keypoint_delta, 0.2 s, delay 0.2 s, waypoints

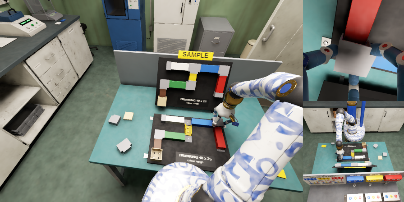R 387 671 425, 3 100 0, -93 3 37, 51, tips 0 -33 146, 30 17 146, -28 17 146. Base. Camera 1599, 0 76 65, 100 0 0

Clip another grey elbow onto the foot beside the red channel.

R500500500487500505514499495t500520492i474484488m527487488 B500500500
